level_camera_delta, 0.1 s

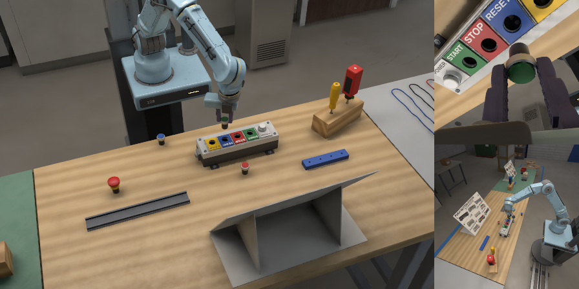R 21 1021 1146, -1 100 0, -98 -1 19, 27. Base. Camera 1170, -1 70 71, 100 2 0

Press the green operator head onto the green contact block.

R552501510500500500474 B500500500
